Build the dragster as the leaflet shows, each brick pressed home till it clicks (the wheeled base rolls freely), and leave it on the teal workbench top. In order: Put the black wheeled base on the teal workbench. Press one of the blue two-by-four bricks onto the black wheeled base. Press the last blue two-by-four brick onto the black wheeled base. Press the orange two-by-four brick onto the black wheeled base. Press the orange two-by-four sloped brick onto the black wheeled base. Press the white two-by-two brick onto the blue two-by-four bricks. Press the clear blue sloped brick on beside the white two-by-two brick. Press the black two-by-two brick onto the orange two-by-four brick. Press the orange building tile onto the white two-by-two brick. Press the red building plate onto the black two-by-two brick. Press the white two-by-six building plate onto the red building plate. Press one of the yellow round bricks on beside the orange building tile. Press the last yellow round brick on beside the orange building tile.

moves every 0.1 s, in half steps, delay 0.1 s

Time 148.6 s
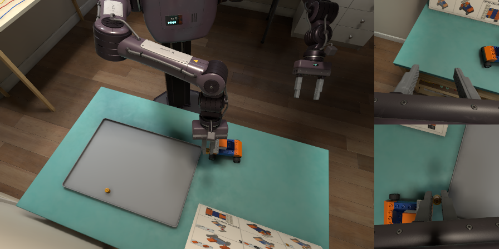C560 R520674324500594466400500499015e449592369 L608655369491564424401499511059e613609497

R575510532498518499500e605498540
R549520520498512499500
R522526510
R505522503501502498500
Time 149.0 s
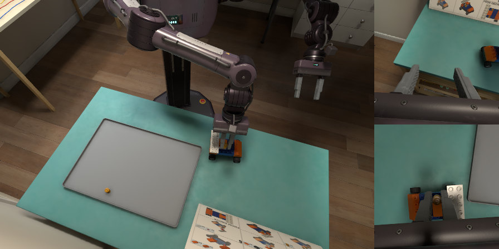C560 R534677329496594466401499511015e469591377 L608655369491564424401499511059e613609497

R496510502
R496502502
hold
hold
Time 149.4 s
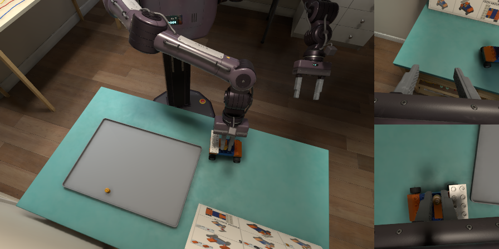C560 R534680329496594466401500511015e471593377 L607655369491564424401499511059e613609497

hold
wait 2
R494498501
hold
hold
